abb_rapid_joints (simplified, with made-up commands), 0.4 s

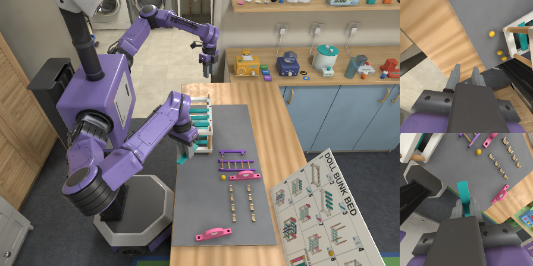R joints 138 64 61 131 -36 -110 44, 385 -228 222, 9 -7 -99, 79 -60 12, 19. L joints 133 63 52 106 -39 -105 27, 480 320 190, 0 0 -100, -66 -75 0, 30. Torso joints 702. Base. Camera 434 -801 926, 0 69 -72, 100 -1 -1
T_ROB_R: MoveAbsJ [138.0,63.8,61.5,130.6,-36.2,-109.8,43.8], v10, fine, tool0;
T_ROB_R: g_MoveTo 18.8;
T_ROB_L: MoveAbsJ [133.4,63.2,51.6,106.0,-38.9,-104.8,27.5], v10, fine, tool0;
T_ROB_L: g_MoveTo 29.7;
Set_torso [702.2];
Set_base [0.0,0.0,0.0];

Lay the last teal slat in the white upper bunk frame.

T_ROB_R: MoveAbsJ [135.3,35.9,64.9,120.9,-35.2,-96.9,67.9], v300, fine, tool0;
T_ROB_R: g_MoveTo 0.0;
T_ROB_L: MoveAbsJ [133.2,63.3,51.6,106.1,-39.1,-104.6,27.3], v10, fine, tool0;
Set_torso [703.4];
